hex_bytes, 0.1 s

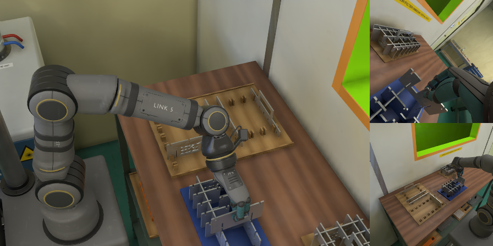R 111 882 576, 3 100 -6, 42 -7 -91, 0, tips 13 34 104, 18 45 105, 3 44 106. Base. Camera 1015, 0 72 69, 100 0 0

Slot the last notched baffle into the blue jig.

7FD800810800800800FEB800800800800800800800800800800800800
